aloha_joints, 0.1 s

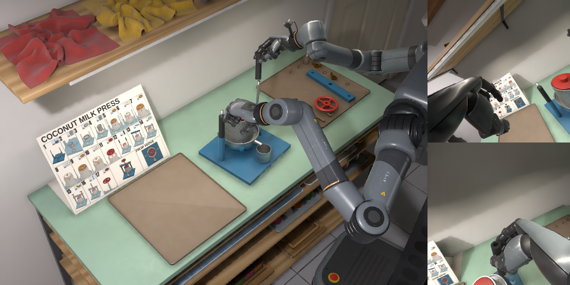R joints 48 21 -39 109 15 -91 125, 636 31 1126, 40 67 -62, 71 -66 -26, 14, tips 17 32 124, 25 63 124, 6 62 125, -14 43 56. L joints -25 72 39 137 61 -62 32, 489 399 1162, 34 0 -94, -94 0 -34, 24, tips 17 -18 124, 26 -74 125, 6 -44 75, -13 -40 66. Torso joints 683. Base. Camera -144 1377 2236, 42 -57 -70, -81 -59 0
[-0.428, 1.248, 0.682, 2.397, 1.068, -1.078, 0.567, 0.25, 0.017, -0.018, 0.124, 0.026, -0.074, 0.125, 0.006, -0.044, 0.075, -0.013, -0.040, 0.066, 0.833, 0.373, -0.684, 1.907, 0.262, -1.582, 2.182, 0.15, 0.017, 0.032, 0.124, 0.025, 0.063, 0.124, 0.006, 0.062, 0.125, -0.014, 0.043, 0.056, 0.683, 0.000, 0.000, 0.000]

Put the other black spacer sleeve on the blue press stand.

[-0.428, 1.248, 0.682, 2.396, 1.068, -1.078, 0.567, 0.25, 0.017, -0.018, 0.124, 0.025, -0.073, 0.125, 0.006, -0.044, 0.075, -0.013, -0.040, 0.066, 0.861, 0.380, -0.703, 1.895, 0.269, -1.605, 2.145, 0.00, 0.019, 0.045, 0.120, 0.025, 0.057, 0.123, 0.006, 0.054, 0.122, -0.014, 0.043, 0.056, 0.683, 0.000, 0.000, 0.000]
